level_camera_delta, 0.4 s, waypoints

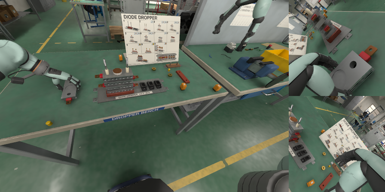R 261 74 321, 1 100 0, -48 0 87, 72, tips 13 -3 104, 20 82 105, 5 82 105. L -340 377 343, 0 100 0, -94 0 -33, 52, tips 13 -7 104, 20 -71 105, 5 -72 105. Base. Camera 395, 7 76 65, 100 -9 0

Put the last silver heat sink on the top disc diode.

R501500500500500501501t500500500i500501500m500500499 L519438502500487500485t502469493i499516498m499517496 B499500500
